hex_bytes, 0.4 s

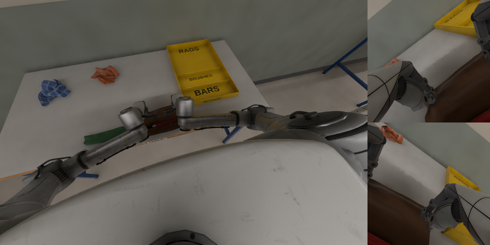R -48 627 399, -6 100 6, -24 -7 97, 0, tips 20 57 130, 29 56 136, 5 40 127, -11 47 60. L -218 627 355, 1 100 8, 24 8 -97, 0, tips 18 -44 134, 26 -50 134, 6 -51 134, -11 -46 60. Base. Camera 1462, 0 90 44, 100 0 0

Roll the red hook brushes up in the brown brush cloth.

8047F57D17D67EF7F8FFF7E97478648398788438058478328008127E08058027D682680B800FFF800800800800800800800800800800800800800800800
